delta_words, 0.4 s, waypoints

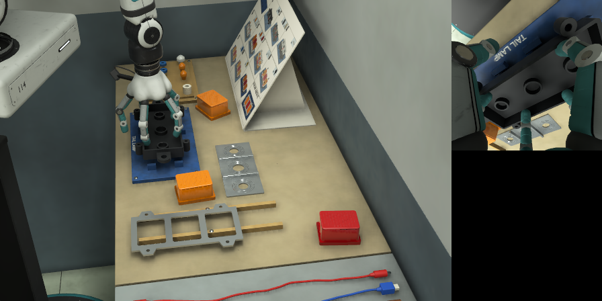R -203 841 1345, 0 100 0, 99 0 14, 120, tips 0 -69 146, 66 -19 147, 41 53 147, -41 53 147, -65 -19 146. Base. Camera 901, -2 57 82, 100 3 0

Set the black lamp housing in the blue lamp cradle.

R right 1 down 5 tipaway 0 open 37t500500500i509475495m505529493r493530492l492476496
